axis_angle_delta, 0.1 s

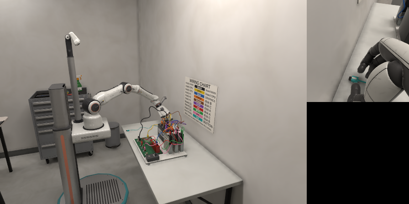R 848 161 38, 50 -3 -86, -5 -100 0, 15, tips 24 41 155, 24 93 157, 9 62 105, -14 57 94, -30 55 85. Base. Camera 46 -1537 814, 32 90 -29, 94 -34 -1

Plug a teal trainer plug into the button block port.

position: 0.7 -1.5 -1.8; rotation: 0.27 -0.54 0.80 1.2; gripper: 1.5; thumb: 0.0 0.0 0.0; index: 0.0 0.0 0.0; middle: 0.0 0.0 0.0; ring: 0.0 0.1 -0.1; little: 0.0 0.0 0.0
base: 0.0 0.0 0.0
